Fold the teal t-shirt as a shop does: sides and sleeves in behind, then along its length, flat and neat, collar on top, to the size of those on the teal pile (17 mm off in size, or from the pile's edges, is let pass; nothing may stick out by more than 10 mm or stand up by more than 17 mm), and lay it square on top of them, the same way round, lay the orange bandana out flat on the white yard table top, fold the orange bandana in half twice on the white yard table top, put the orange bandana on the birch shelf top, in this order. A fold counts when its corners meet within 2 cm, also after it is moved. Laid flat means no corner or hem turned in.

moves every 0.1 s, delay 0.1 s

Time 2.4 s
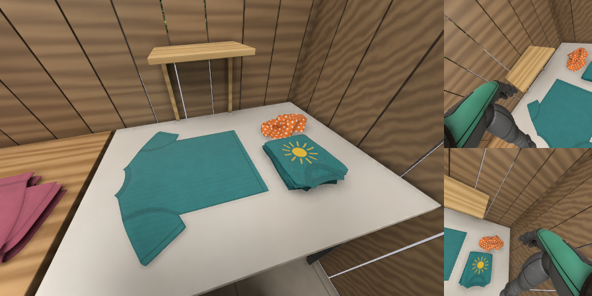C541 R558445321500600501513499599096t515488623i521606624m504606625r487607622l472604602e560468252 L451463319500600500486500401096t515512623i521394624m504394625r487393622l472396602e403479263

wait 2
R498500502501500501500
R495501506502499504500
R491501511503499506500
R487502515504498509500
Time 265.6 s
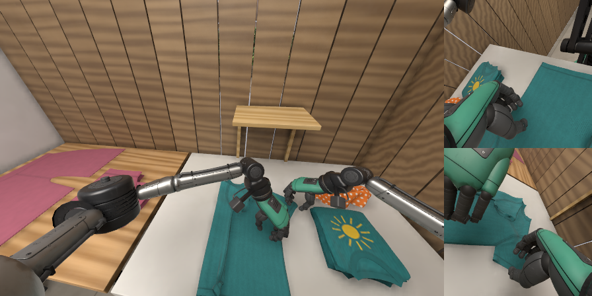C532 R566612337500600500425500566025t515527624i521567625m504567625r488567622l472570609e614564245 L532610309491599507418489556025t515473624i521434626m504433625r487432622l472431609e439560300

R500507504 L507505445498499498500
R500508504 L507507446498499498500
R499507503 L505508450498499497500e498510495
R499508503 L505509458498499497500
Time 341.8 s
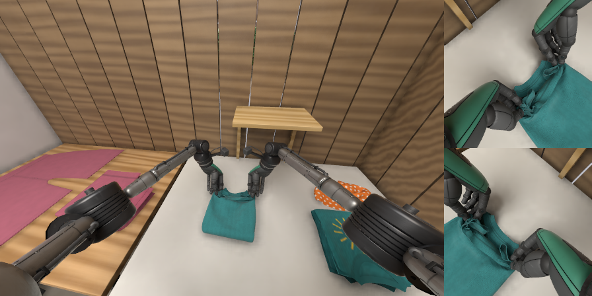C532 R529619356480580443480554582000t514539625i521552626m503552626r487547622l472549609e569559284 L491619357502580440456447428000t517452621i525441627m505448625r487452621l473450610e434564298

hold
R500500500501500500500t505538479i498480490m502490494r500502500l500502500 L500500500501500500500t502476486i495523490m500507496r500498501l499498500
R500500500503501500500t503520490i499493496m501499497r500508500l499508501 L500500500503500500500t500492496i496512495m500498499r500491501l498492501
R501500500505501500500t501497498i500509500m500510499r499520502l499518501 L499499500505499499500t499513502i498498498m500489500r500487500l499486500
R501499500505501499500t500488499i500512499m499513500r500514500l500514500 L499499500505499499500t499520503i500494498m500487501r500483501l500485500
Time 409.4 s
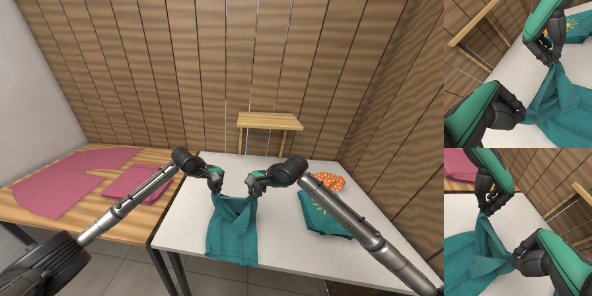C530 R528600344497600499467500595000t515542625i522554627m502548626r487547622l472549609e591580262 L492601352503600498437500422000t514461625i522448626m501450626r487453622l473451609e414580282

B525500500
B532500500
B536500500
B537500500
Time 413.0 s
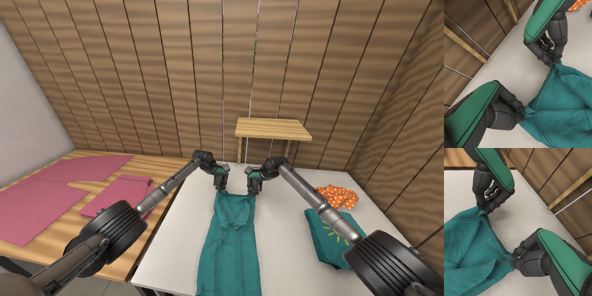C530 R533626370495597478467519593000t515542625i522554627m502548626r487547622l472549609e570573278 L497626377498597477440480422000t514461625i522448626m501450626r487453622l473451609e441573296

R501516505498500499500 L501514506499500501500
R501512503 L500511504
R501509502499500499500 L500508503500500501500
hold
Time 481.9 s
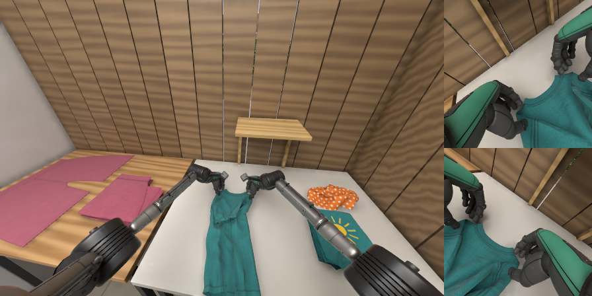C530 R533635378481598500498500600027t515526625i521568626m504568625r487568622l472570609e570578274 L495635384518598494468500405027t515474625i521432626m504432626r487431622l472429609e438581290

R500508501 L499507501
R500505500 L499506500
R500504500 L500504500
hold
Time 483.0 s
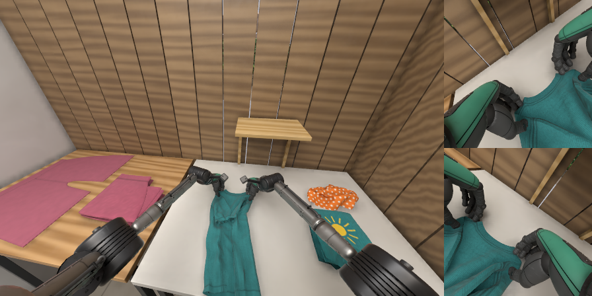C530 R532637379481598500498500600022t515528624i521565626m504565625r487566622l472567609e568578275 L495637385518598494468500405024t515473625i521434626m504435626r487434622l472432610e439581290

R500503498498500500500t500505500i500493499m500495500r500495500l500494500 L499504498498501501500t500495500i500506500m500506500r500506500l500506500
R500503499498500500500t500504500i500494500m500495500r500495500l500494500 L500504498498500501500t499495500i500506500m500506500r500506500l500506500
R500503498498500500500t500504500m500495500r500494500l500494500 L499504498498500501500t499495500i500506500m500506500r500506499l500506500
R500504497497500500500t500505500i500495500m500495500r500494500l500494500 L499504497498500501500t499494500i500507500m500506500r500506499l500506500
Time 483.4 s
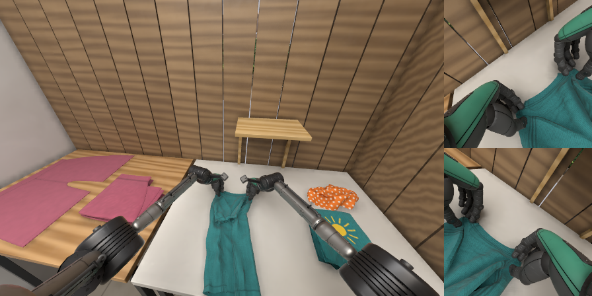C530 R532637378481598498498502600012t515531625i521557626m504560625r487559622l472560609e568578275 L495637384517598492467498406013t516469625i521441626m504442626r487442622l472439610e439580291

R500504497t500505500i500494500m500495500r500494500l500494500 L499504497498501500500t499493499i500507499m500506499r500506500l500506500
R500504498498499500500t499505500i500494499m500495500r500494500l501494500 L499504498498501500500t499493499i500508499m500506499l500506500
Rt499506499i500493498m500495500r500494500l501494500 Lt500492499i500507498m500506499r500505500l500506500
Rt499507499m500495500r500494500 Lt500498500i500506499m500505500r500505500l500506500
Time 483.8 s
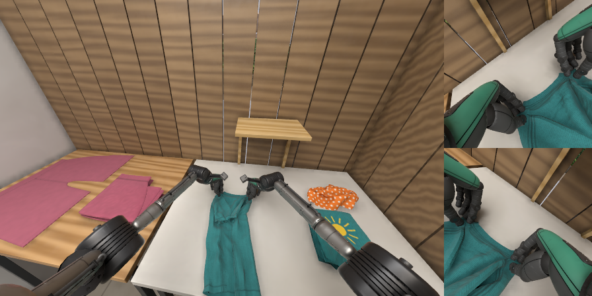C530 R532637378481598495497504600003t516535625i521551626m504555625r487552622l472553610e568578276 L495637383517598490466496406003t515465625i521447626m504448626r487448622l472446610e439580291

Rt499506499m500495500 Lt500496499i500504499
Rt499502499m500495500 L499505499t501481493i499510496m500505497
Rm500495500 Lt503466486i497517493m501508495
Rt501517494i499493497m500497498 Lt505457477i497523488m501511493
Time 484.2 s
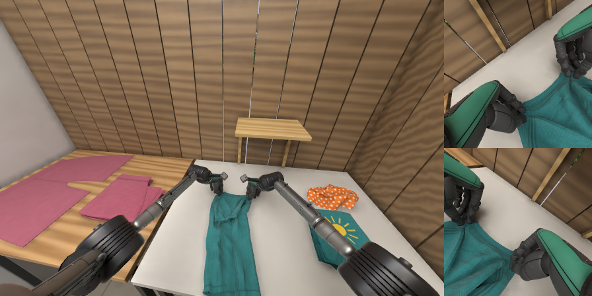C530 R532637378481598495497504600000t516535625i522550625m504550626r487547622l473549610e568578276 L495637384517598490466496406000t516465625i522450626m504449626r487453622l472451610e439580291

Rt503532487i498486494m500494496 Li495522489
Rt505542478i497480490m501491494
Li496523488
hold
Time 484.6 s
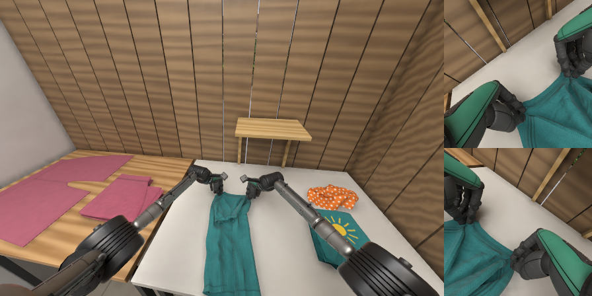C530 R532637377481598495497504600000t516540624i522551626m504549625r487547622l473549610e568578276 L495637384517598490466496406000t515462625i522449626m504449626r487453622l472451610e439580291

hold
R501501499 L499502499
R501499498500501500500 L499500498
R500495497501501500500 L499496497501499500500
R500490497 L499491496
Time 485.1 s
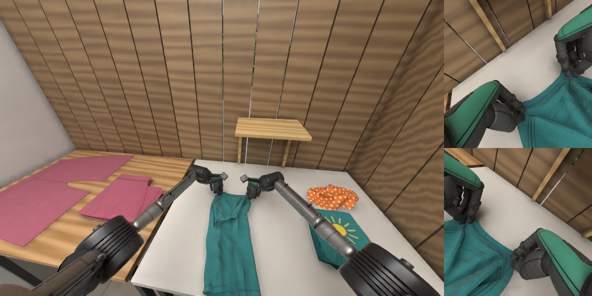C530 R532637377481598495497504600000t517540624i522552626m505550625r487547622l473549610e569578275 L495637383517598489466496406000t515462625i522449626m504449626r487453622l472451610e439580291

R500486496502500500500t503531485i497482492m499492496 L499487496502500499500t505464481i497522489m501511494
R500485496502500500500t501523490i497486494m499495497 L498485496502500499500t504471487i497518492m500509495
R500487496502500500500t501518493i498488495m500496498e511500496 L499487496t502479492i498513495m499507497
R500487497502501500500 L499487497502499500500
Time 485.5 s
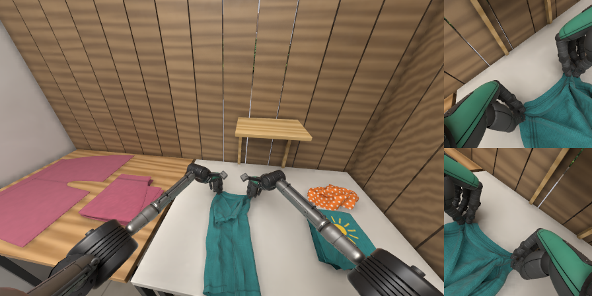C530 R532633375481598497497502600000t515540624i521552626m503550625r487547622l473549610e572579273 L494633381518598492467498406000t515462625i522449626m506448626r487453622l472451610e435582289

R500490498 L499490498
R500495498501500500500 Lt503479492
R500499499
L500500500
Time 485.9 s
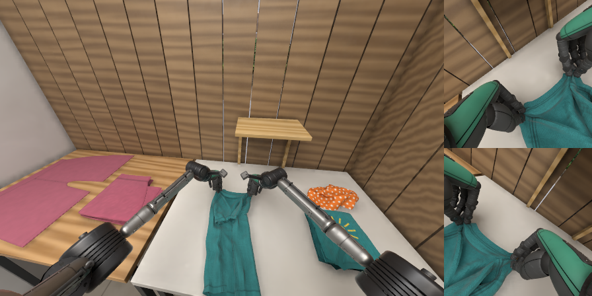C530 R532629375481598500498500600000t516540624i522552626m504550625r487547622l473549610e575579272 L494629381518598494468500405000t514462625i521449626m503449626r487453622l472451610e433582288

hold
hold
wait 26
R499492497501500500500 L500492496502499500500e492500498
R499485493503500499500 L499484493503499500500
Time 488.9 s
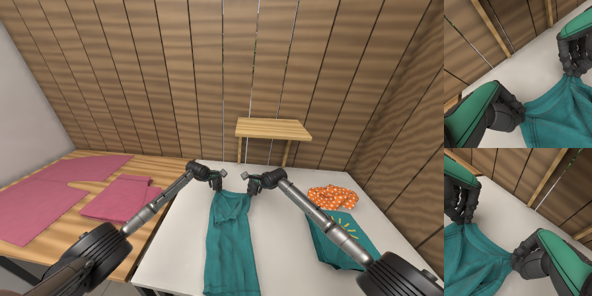C530 R532629374481598500498500600000t516540624i522552626m504550625r487547622l473549610e575579272 L494629381518598494468500405000t514462625i521449626m503449626r487453622l472451610e433582288

R499480490504499499500 L498480489504498500500
R499482488503499499500 L498482488503498500500
R498483488503499499500 L499483487503498500500
R498485488503499498500 L498485487503498500500
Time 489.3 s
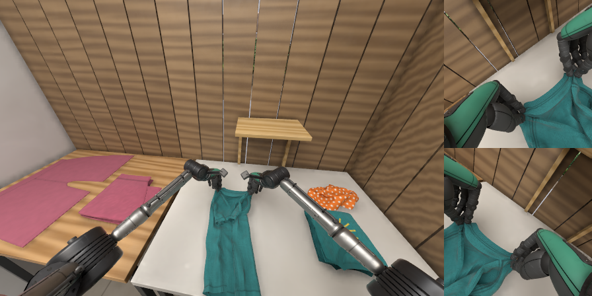C530 R532622371482598504497495600000t516540624i522552626m504550625r487547622l473549610e579581269 L493622377518598499470505405000t514462625i521449626m503449626r487453622l472451610e428583286

R498487489503499499500 L498488488503499500500
R498490491 L498491490502499500500
R499495495501500500500 L500495494
hold
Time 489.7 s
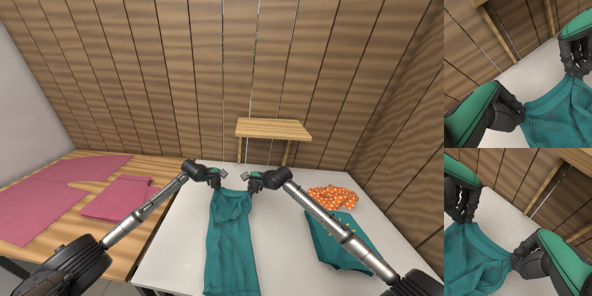C530 R531617367484598508496492600000t516540624i522552626m504550625r487547622l473549610e583582266 L493617373518598504472509404000t514462625i521449626m503449626r487453622l472451610e423585282

hold
R500500500
hold
B497500500
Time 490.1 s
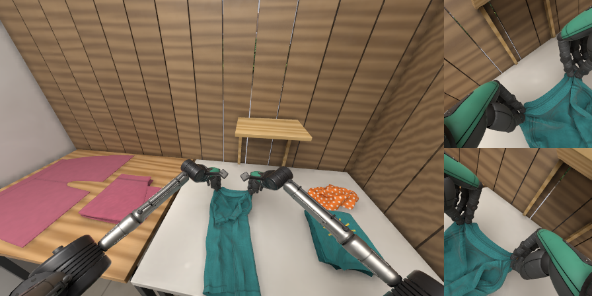C530 R531617367484598508496491600000t516540624i522552626m504550625r487547622l473549610e583582265 L493617372518598504472508404000t514462625i521449626m503449626r487453622l472451610e423585282

B487500500
L499499499 B472499500
L499497496501500500500 B457499500
B445498500
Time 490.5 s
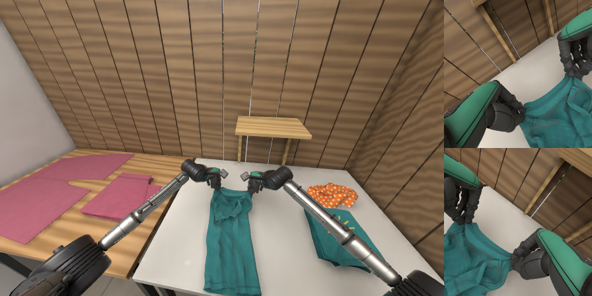C530 R531618366484598507496492600000t516540624i522552626m504550625r487547622l473549610e583582263 L493618371518598503472508404000t514462625i521449626m503449626r487453622l472451610e423584280

B438498500
B437498500
B442499500
B451499500
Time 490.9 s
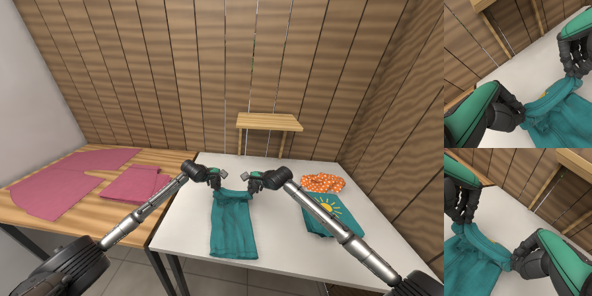C530 R531617367484598508496491600000t516540624i522552626m504550625r487547622l473549610e583582266 L493617372518598504472509404000t514462625i521449626m503449626r487453622l472451610e423585283

B463499500
B478499500
hold
hold
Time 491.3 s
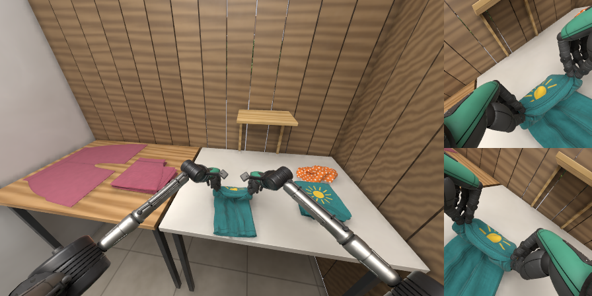C529 R531616367484598509496491599000t516540624i522552626m504550625r487547622l473549610e583582267 L493616373518598505472509404000t514462625i521449626m503449626r487453622l472451610e423585283

hold
hold
hold
hold
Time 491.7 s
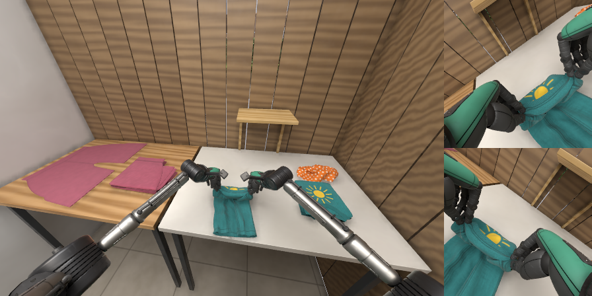C530 R531617366484598508496491600000t516540624i522552626m504550625r487547622l473549610e583582264 L493617372518598504472509404000t514462625i521449626m503449626r487453622l472451610e423585281

hold
hold
hold
hold
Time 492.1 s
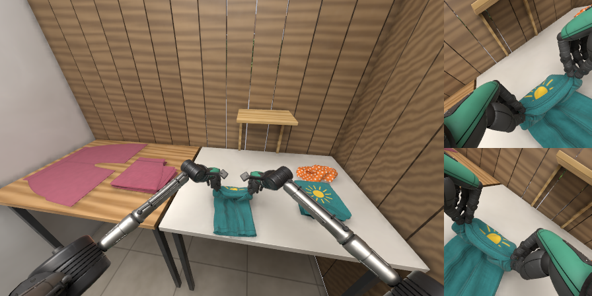C530 R531617367484598508496491600000t516540624i522552626m504550625r487547622l473549610e583582265 L493617372518598504472509404000t514462625i521449626m503449626r487453622l472451610e423585282

hold
hold
hold
hold
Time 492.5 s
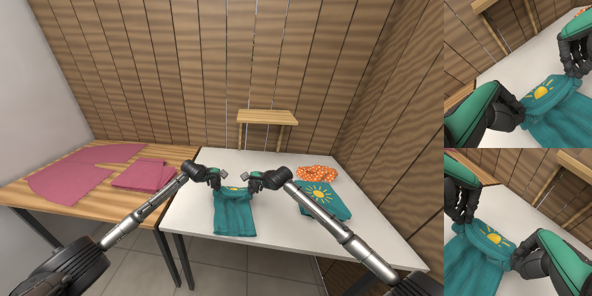C530 R531617367484598508496491600000t516540624i522552626m504550625r487547622l473549610e583582265 L493617372518598504472509404000t514462625i521449626m503449626r487453622l472451610e423585282

hold
hold
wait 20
R500500498501500500500 L500500498501500500500
R500500495502500500500 L500500495502500500500
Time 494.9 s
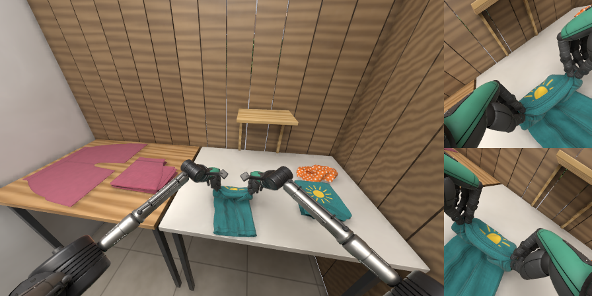C530 R531617367484598508496491600000t516540624i522552626m504550625r487547622l473549610e583582265 L493617372518598504472509404000t514462625i521449626m503449626r487453622l472451610e423585282

R500501492503500500500 L500501492503499500500
R500501490504500500500 L500501489504499499500
R500503488505500499500 L500503486505499499500
R500503486506500499500 L500503485506500499500
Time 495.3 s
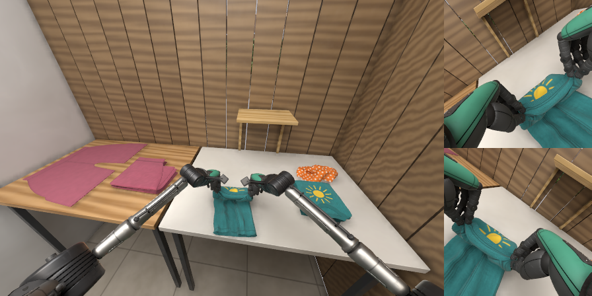C530 R531617364484598513496486599000t516540624i522552626m504550625r487547622l473549610e585584262 L493617369518598509473514405000t514462625i521449626m503449626r487453622l472451610e421587279

R500503484507500499500 L500503483507500499500
R500504482507500500500 L500504482507499499500
R500505482507500500500 L500505481507499499500
R499505483508500500500 L500505482507499499500
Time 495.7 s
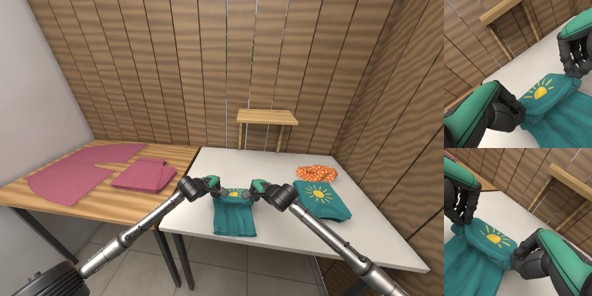C530 R531619357485596522496477597000t516540624i522552626m504550625r487547622l473549610e588587255 L493619363519596518475523406000t514462625i521449626m503449626r487453622l472451610e417590272

R500506484508501499500 L500505482508499499500
R500507483507500499500 L500506482508499499500
R500507483507500499500 L499507482508499499500
R500507484508500499500 L500507483507499499500
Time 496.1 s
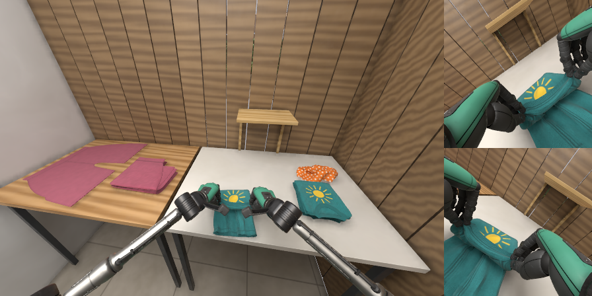C530 R531621351486594532496467594000t516540624i522552626m504550625r487547622l473549610e591591246 L493621356520594529476534409000t514462625i521449626m503449626r487453622l472451610e414594263

R499507484508500499500 L500508483507499499500
R500508485507500500500 L500509483507499499500
R500509485507500500500e501506479 L500509483508499499500
R500510485508501499500e499506478 L500509484508499499500
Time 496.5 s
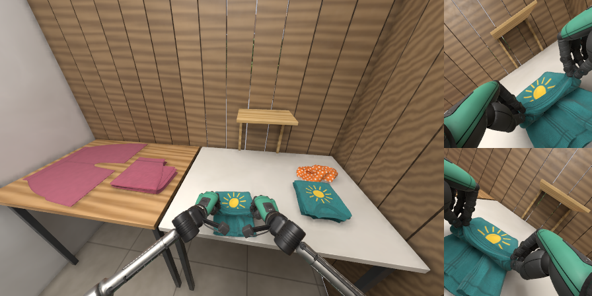C530 R531624345487590542496457590000t516540624i522552626m504550625r487547622l473549610e592594237 L492625349521590539478543412000t514462625i521449626m503449626r487453622l472451610e413597254

R500510486507501499500e497507478 L500509485507499499500
R500509487507500500500e495507479 L499510487507499499500
R500508489506500500500 L499509488506499499500e503505480
R499507491505500499500 L500507490505499500500
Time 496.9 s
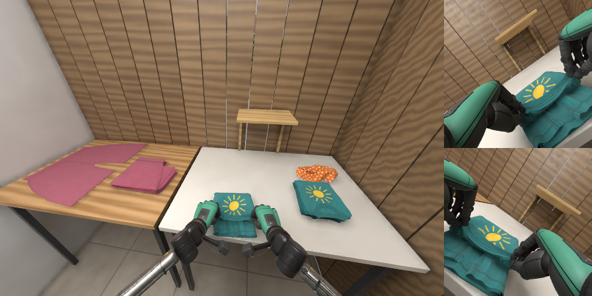C530 R531628340488585551495448585000t516540624i522552626m504550625r487547622l473549610e591597228 L492628344521585548480552417000t514462625i521449626m503448626r487453622l472451610e414600243

R500505493503500499500 L500505493503499500500
R500504495502500500500 L500504495502499500500
hold
L500501499501500500500
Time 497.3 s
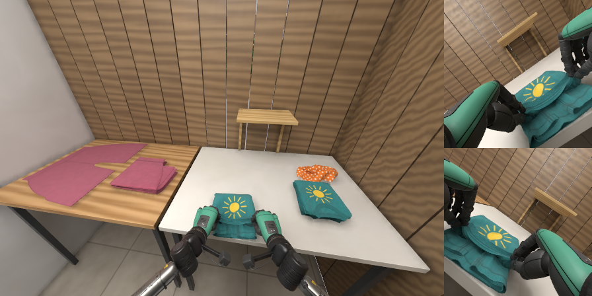C530 R531630338488583555495445583000t516540624i522552626m504550625r487547622l473549610e589598223 L492630341521583552481555419000t514462625i521449626m503448626r487453622l472451610e415601238

hold
hold
hold
R500500498501500500500 L500500498
R500500497 L500500496500500499500
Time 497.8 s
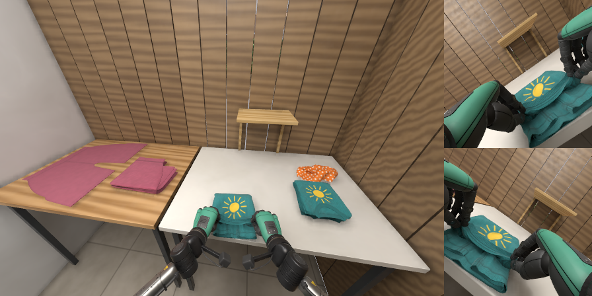C530 R531630338488583555495445583000t516540624i522552626m504550625r487547622l473549610e589598223 L492630341521583552481556419000t514462625i521449626m503448626r487453622l472451610e416601237

R500501495501500501500 L500501494501501499500
R500501494502499501500 L500501493501501498500
R500502492502499501500 L499502492502501498500
R500503492502499501500 L499502492
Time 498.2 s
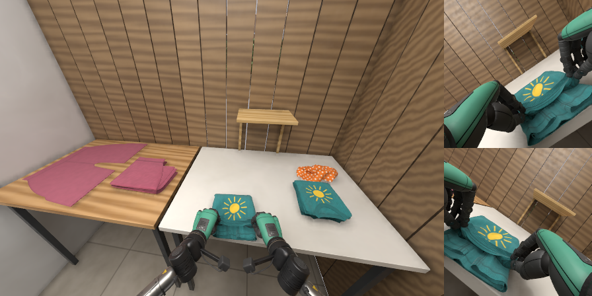C530 R531630336487582556495443582000t516540624i522552626m504550625r487547622l473549610e589599220 L492631339522582553481557420000t514462625i521449626m503448626r487453622l472451610e415601235

R500503493502499501500 L499503492502501499500
R500504493502499502500 L499503493502501499500
R500504493 L499505493502501498500
R499505494502500501500 L499505494
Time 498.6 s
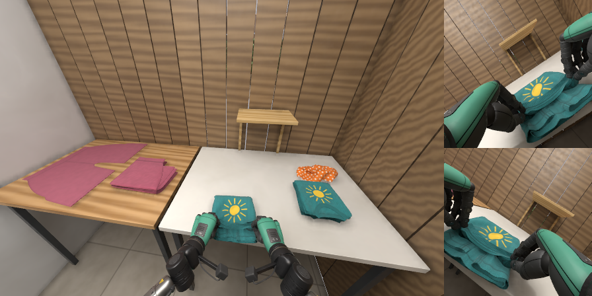C530 R531632333485580558495441580000t516540624i522552626m504550625r487547622l473549610e588599216 L492632336525580555481560422000t514462625i521449626m503448626r487453622l472451610e416601230

R499503496 L500504495501501499500
R500503497501500501500 L500503496
hold
R500501499
